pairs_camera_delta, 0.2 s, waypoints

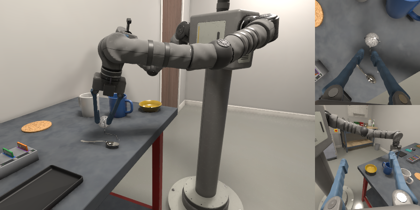R -108 -349 1052, 50 44 -75, -81 -8 -58, 124. L -190 49 675, -26 85 45, 94 14 30, 22. Camera 318, 1 -95 -32

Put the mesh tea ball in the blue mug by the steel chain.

R: position x=+0 y=+0 z=+0 | L: position x=-1 y=+22 z=+12 rotation rx=-3.5 ry=+0.9 rz=-3.4
